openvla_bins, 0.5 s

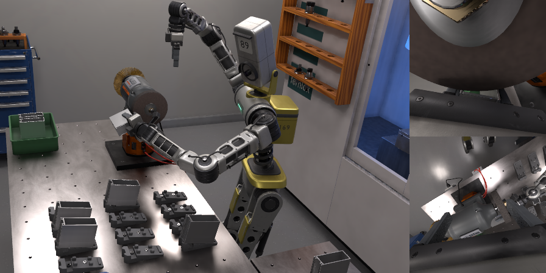R -125 -322 1896, -8 90 42, 12 43 -90, 110. L -329 -69 1919, -57 -32 76, 28 79 54, 44. Base. Camera 1010, 8 -90 -42

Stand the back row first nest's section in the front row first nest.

128 128 128 128 128 128 255 133 133 118 129 130 130 77 128 128 128
